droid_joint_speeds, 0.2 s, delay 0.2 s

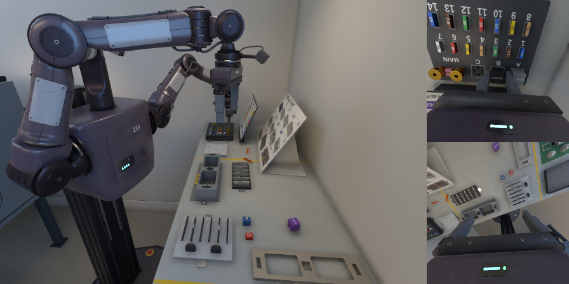R joints 166 -13 -139 70 -21 91 -159, 436 82 355, 0 0 -100, 0 -100 0, 110. L joints -3 127 -56 73 -40 50 -84, 222 752 47, -1 1 -100, -29 96 1, 33. Torso joints 621. Base. Camera 620 -467 536, -35 83 -43, 93 38 -2

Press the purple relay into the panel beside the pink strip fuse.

[0.00, 0.00, 0.00, 0.00, 0.00, 0.00, 0.00, 0.00, 0.00, 0.00, 0.00, 0.00, 0.00, 0.00, 0.00, 0.70, 0.000, 0.000, 0.000, 0.00]
